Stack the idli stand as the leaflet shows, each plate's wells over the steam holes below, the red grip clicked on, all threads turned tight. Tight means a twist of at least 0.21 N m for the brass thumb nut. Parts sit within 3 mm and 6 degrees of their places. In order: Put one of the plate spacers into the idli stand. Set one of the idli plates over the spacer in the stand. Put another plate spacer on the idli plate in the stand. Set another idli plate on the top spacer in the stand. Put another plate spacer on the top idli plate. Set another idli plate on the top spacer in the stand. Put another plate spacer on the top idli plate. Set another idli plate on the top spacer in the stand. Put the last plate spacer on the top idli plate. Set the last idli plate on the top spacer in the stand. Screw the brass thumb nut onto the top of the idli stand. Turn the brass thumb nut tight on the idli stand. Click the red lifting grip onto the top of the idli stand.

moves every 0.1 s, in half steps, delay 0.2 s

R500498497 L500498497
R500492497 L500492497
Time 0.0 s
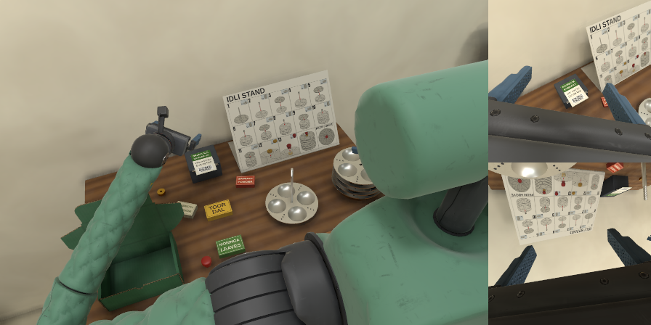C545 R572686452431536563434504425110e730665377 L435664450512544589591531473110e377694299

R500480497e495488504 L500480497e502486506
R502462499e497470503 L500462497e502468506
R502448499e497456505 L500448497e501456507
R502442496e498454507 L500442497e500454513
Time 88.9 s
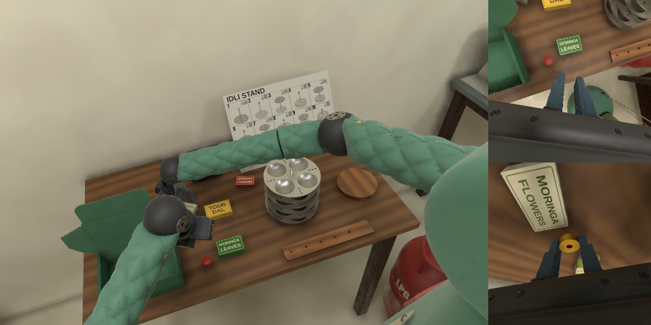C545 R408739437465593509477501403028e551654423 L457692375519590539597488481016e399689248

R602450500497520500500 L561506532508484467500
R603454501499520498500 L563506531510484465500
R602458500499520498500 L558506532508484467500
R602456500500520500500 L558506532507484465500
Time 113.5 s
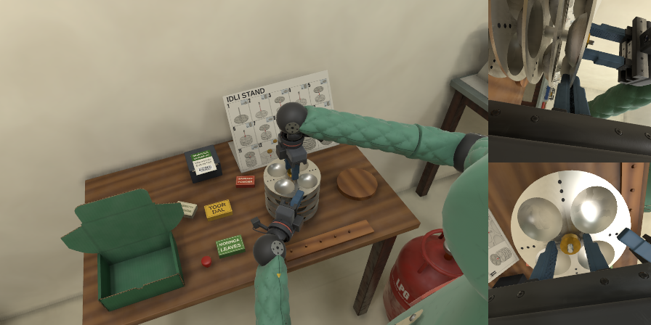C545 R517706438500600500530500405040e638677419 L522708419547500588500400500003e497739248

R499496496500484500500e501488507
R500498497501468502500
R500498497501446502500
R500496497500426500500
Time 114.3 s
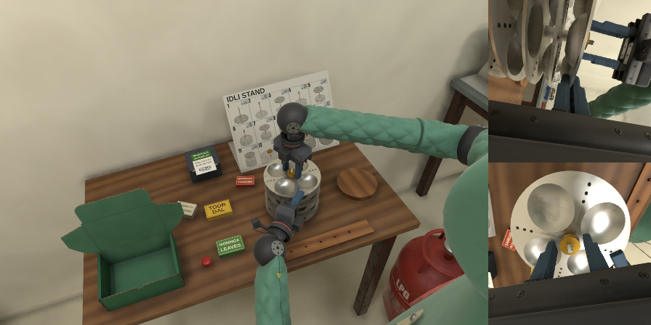C545 R517706438500600500576500435040e640671422 L522708419547500588500400500003e497739248

R497496497500388500500
R500496497500390500500
R500496497500390500500
R500496497500388500500e500468516
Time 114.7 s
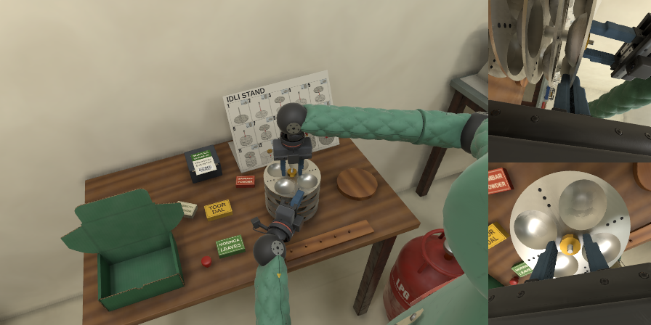C545 R517706438500600500599500511040e641663425 L522708419547500588500400500003e497739248

R499496496500386500500
R500496497500388500500
R500496497500388500500
R500496497500386500500
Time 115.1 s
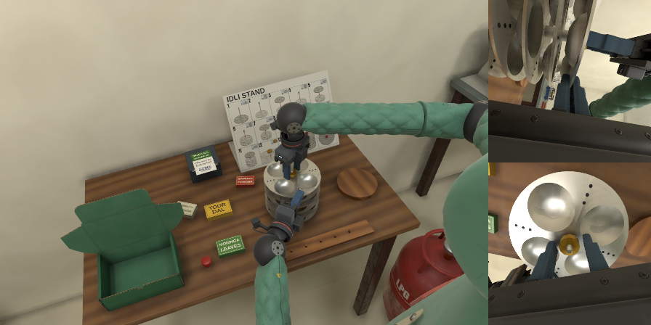C545 R517706438500600500560500580040e642657428 L522708419547500588500400500003e497739248

R499496498500388500500
R500498497500388500500e496474511
R499496496500388500500
R499496496500386500500
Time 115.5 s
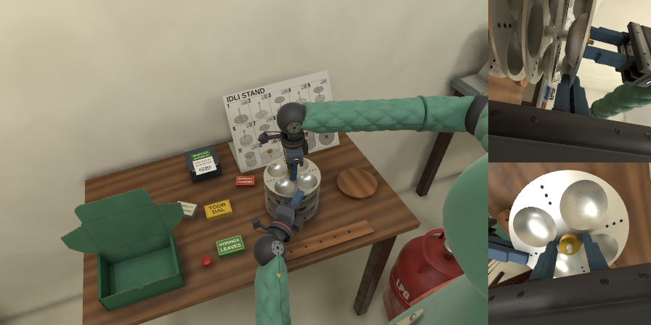C545 R517706438500600500482500598040e643652430 L522708419547500588500400500003e497739248

R500496497500388500500
R500496497500390500500
R499496498500388500500
R500498497500388500500e495478510
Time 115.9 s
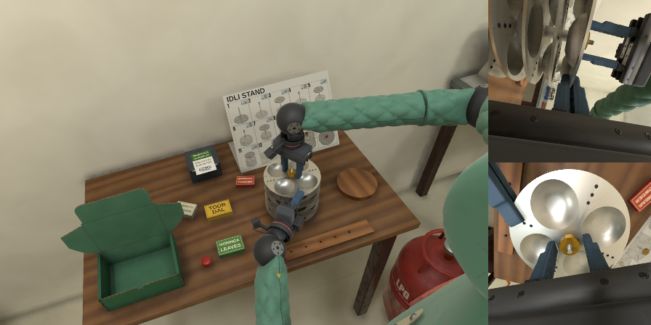C545 R517706438501600500416501554040e642647432 L522708419547500588500400500003e497739248

R500496497500390500500
R499494498500386500500
R499496496500388500500
R500496497500390500500
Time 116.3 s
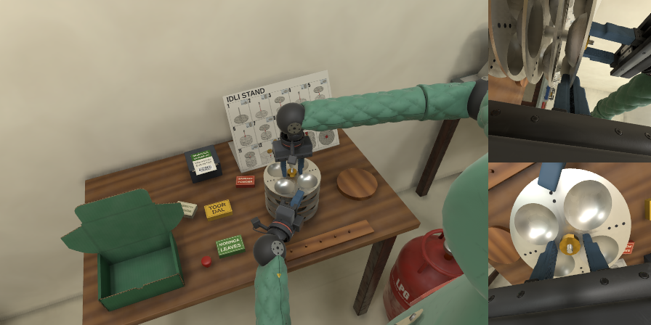C545 R517706438501600500403501476040e642642434 L522708419547500588500400500003e497739248

R500498497500402500500e497484505
R499496498498412501500
R499496496500434500500
R499498496500454500500
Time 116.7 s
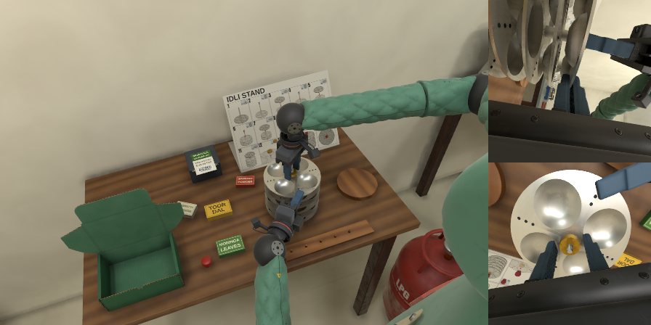C545 R517706438501600500448501415040e642639435 L522708419547500588500400500003e497739248

R499496498500476500500
hold
R500496497
hold
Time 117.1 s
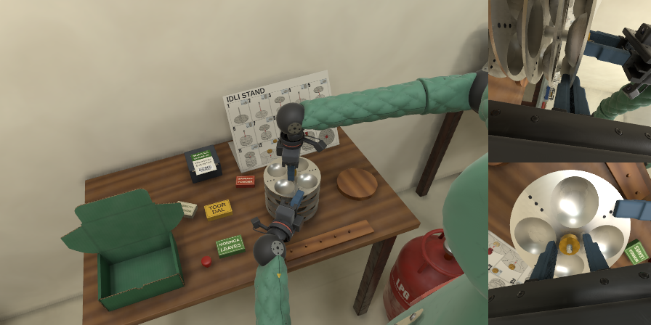C545 R517706438500600500482500402040e642637435 L522708419547500588500400500003e497739248

hold
R499498496
R499498496501500502460
R499496496
hold
R499496496
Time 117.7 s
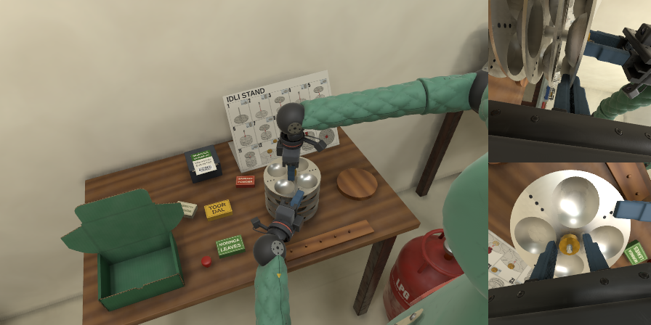C545 R517706438500600500482500402036e642637435 L522708419547500588500400500003e497739248

R499496496500504500500
R499498496500516500500
R499500496500530500500
R499500496500550500500
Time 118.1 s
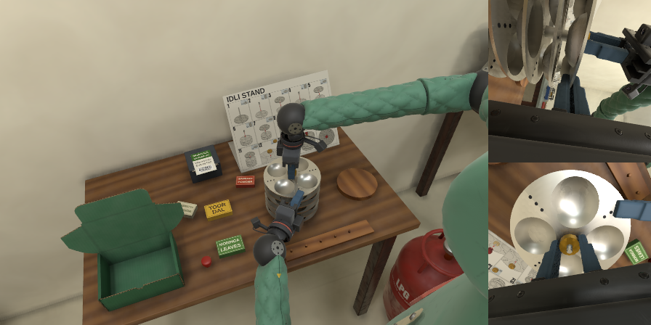C545 R517706438500600500480500402028e642637435 L522708419547500588500400500003e497739248

R499500496500568500500e496510498
R499500496500588500500
R499500496500600500500
R499500496500606500500
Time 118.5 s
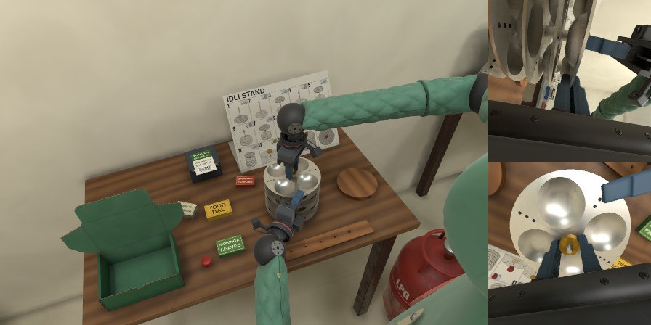C545 R517706438500600500443500418028e642639435 L522708419547500588500400500003e497739248

R499500496500608500500
R500500494500604500500
R499500496500606500500e496520495
R499500496500606500500
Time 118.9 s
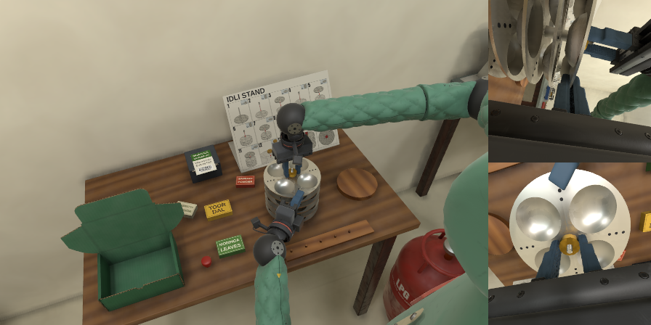C545 R517706438500600500402500479028e642643434 L522708419547500588500400500003e497739248

R499500496500606500500
R499500496500606500500
R499500496500608500500
R499500496500606500500e496522493
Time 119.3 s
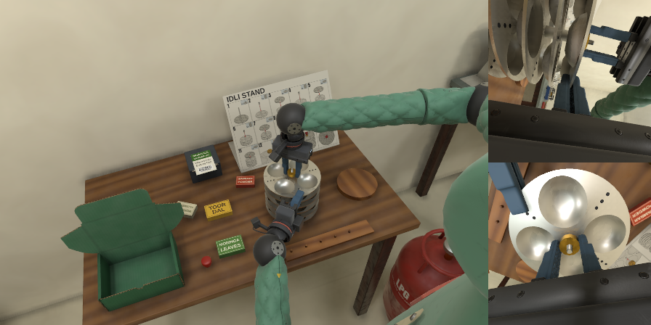C545 R517706438500600500415500553028e642646432 L522708419547500588500400500003e497739248

R499500496500606500500
R499500496500604500500
R499500496500604500500
R499500496500608500500e495526491
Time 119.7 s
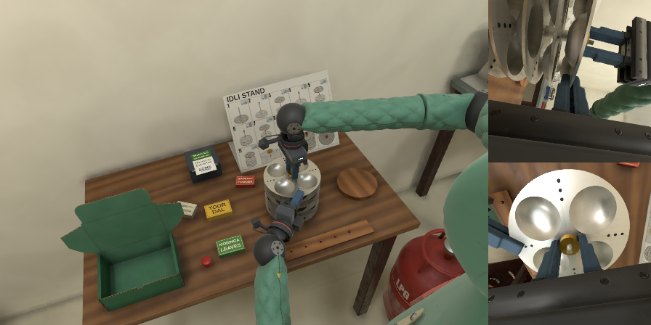C545 R517706438500600500475500597028e642651431 L522708419547500588500400500003e497739248

R499500496500606500500
R499500496500606500500
R499500496500606500500
R499500496500608500500e495528488
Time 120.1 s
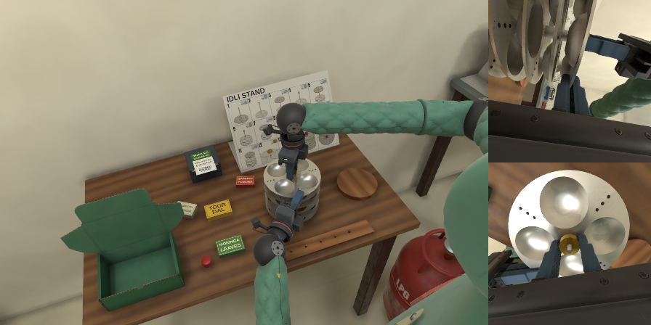C545 R517706438500600500549500587028e642656429 L522708419547500588500400500003e497739248

R499500496500606500500
R499500496500606500500
R499500496500604500500
R499500496500606500500
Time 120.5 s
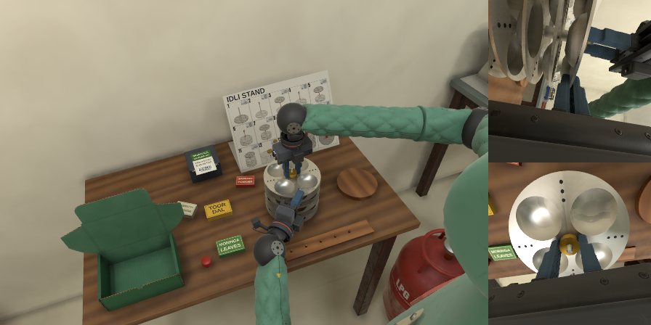C545 R517706438500600500596500527028e642661426 L522708419547500588500400500003e497739248

R499500496500606500500e493532485
R499500496500604500500
R499500496500606500500
R499500496500594500500
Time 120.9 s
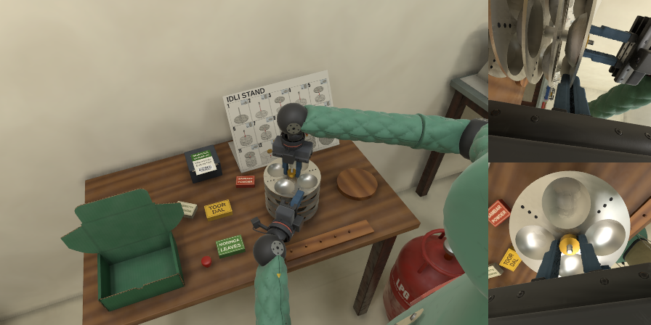C545 R517706438500600500588500453028e641668423 L522708419547500588500400500003e497739248

R499500496500582500500e488530486
R499498496500560500500
R499496496500542500512
R499496496500524500500
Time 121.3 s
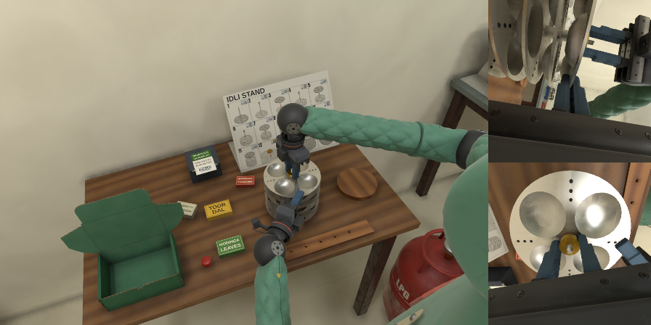C545 R517706438500600500543500410028e640675420 L522708419547500588500400500003e497739248

hold
hold
R500498497500498500500
R500498497500486500500
R500496497500468500500
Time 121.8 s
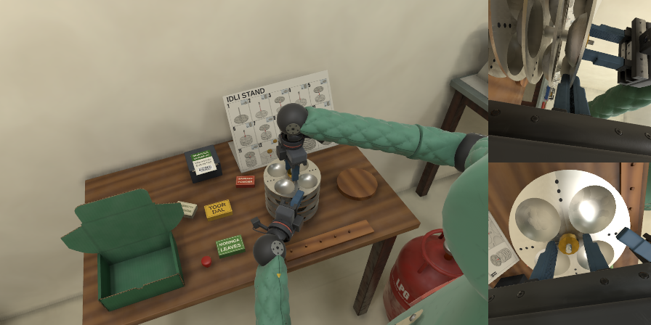C545 R517706437500600500530500404040e639677419 L522708419547500588500400500003e497739248

R500496497500444500500
R500496497500426500500
R499496498500408500500e504464520
R497496497500394500500
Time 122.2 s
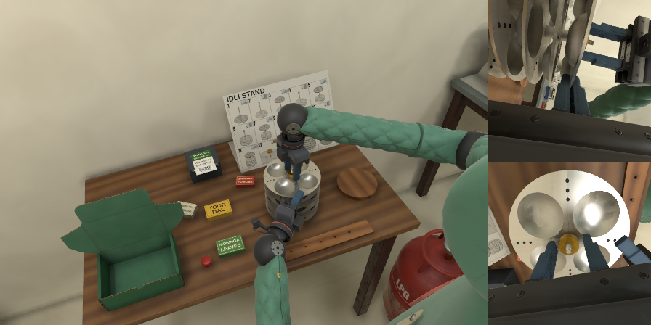C545 R517706437500600500550500413040e640675420 L522708419547500588500400500003e497739248

R499496498500390500500
R500498497500388500500
R500496497500388500500
R500496497500386500500e501466517
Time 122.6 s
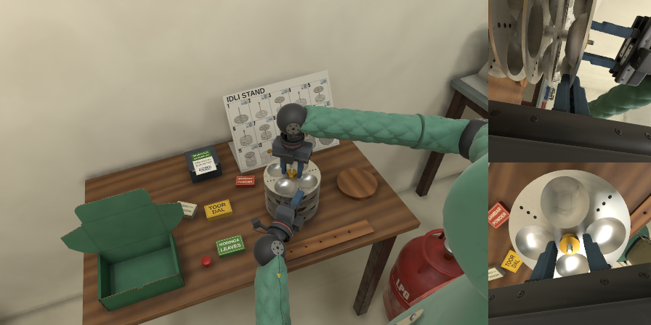C545 R517706438500600500595500469040e641667424 L522708419547500588500400500003e497739248

R500496497500388500500
R500496497500388500500
R499496496500388500500
R499496496500388500500
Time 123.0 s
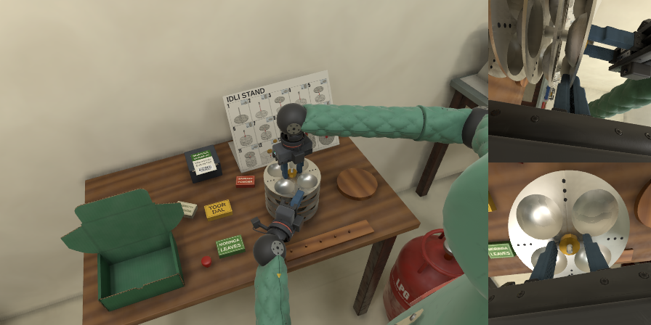C545 R517706438500600500587500549040e642660427 L522708419547500588500400500003e497739248

R499496496500388500500e498472513
R500496497500390500500
R500496500500386500500
R500498497500386500500
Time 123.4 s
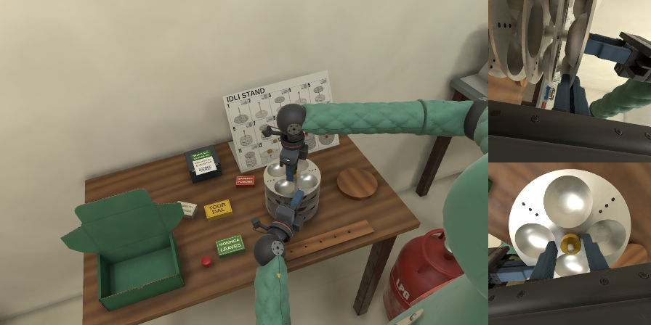C545 R517706437500600500524500597040e642655429 L522708419547500588500400500003e497739248

R499496496500390500500
R499496496500388500500
R499496498500386500500e495472512
R499496498500388500500
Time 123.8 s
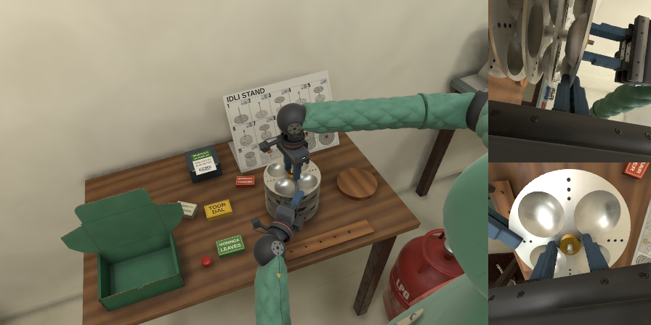C545 R517706437500600500446500584040e643650431 L522708419547500588500400500003e497739248

R500496497500388500500
R500496497500388500500
R500496497500388500500
R500496497500388500500
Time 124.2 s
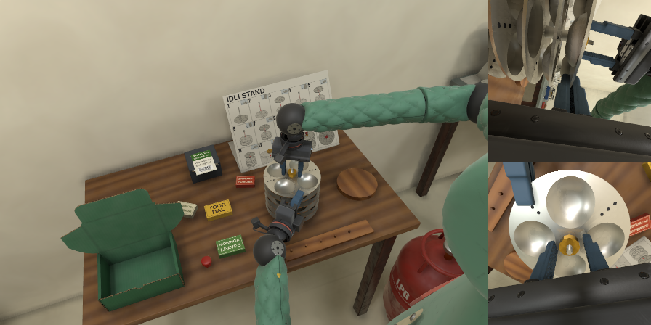C545 R517706437500600500401500517040e642644433 L522708419547500588500400500003e497739248

R500498497500388500500
R499496498501392502500e495480507
R499498496500400500500
R499496496500412500500
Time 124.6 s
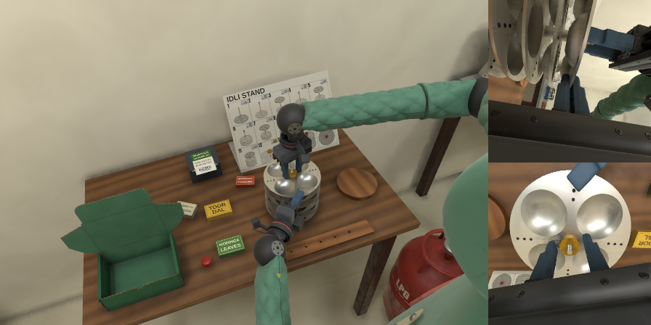C545 R517706438500600500420500440040e642641434 L522708419547500588500400500003e497739248

R499496496500436500500
R499496498500456500500
R499496498500476500500
hold
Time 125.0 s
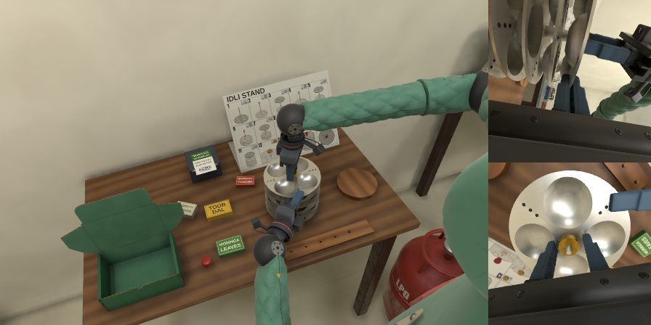C545 R517706437500600500471500404040e642637435 L522708419547500588500400500003e497739248

hold
hold
R500498497500500500460
hold
hold
